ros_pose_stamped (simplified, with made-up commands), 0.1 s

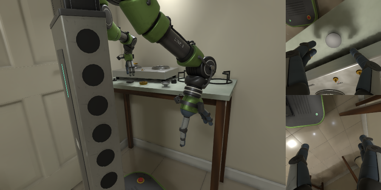R 193 -238 751, 25 0 -97, 97 0 25, 126, tips 0 -75 146, 12 74 147, -12 74 147. L 310 448 894, 0 -1 -100, 22 98 -1, 88, tips 0 53 145, 12 -52 147, -12 -52 147. Base. Camera -250 -578 1056, 52 81 -28, 83 -56 -6
right_pose: {position: {x: 0.1927, y: -0.2383, z: 0.7513}, orientation: {x: 0.701, y: 0.702, z: 0.087, w: 0.089}}
right_gripper: {position: 0.1261}
right_thumb: {thumb_x: 0.0000, thumb_y: -0.0749, thumb_z: 0.1456}
right_index: {index_x: 0.0115, index_y: 0.0737, index_z: 0.1467}
right_middle: {middle_x: -0.0115, middle_y: 0.0737, middle_z: 0.1467}
left_pose: {position: {x: 0.3096, y: 0.4480, z: 0.8941}, orientation: {x: 0.109, y: 0.994, z: -0.007, w: 0.000}}
left_gripper: {position: 0.0878}
left_thumb: {thumb_x: 0.0000, thumb_y: 0.0530, thumb_z: 0.1451}
left_index: {index_x: 0.0115, index_y: -0.0517, index_z: 0.1466}
left_middle: {middle_x: -0.0115, middle_y: -0.0521, middle_z: 0.1466}
base: {forward: 0.0000, left: 0.0000, turn_left: 0.000}

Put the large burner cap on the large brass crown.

right_index: {index_x: 0.0115, index_y: 0.0736, index_z: 0.1468}
right_middle: {middle_x: -0.0115, middle_y: 0.0736, middle_z: 0.1468}
left_pose: {position: {x: 0.3080, y: 0.4454, z: 0.8837}, orientation: {x: 0.109, y: 0.994, z: -0.008, w: 0.000}}
left_gripper: {position: 0.0880}
left_thumb: {thumb_x: 0.0000, thumb_y: 0.0525, thumb_z: 0.1451}
left_index: {index_x: 0.0115, index_y: -0.0520, index_z: 0.1466}
left_middle: {middle_x: -0.0115, middle_y: -0.0525, middle_z: 0.1466}
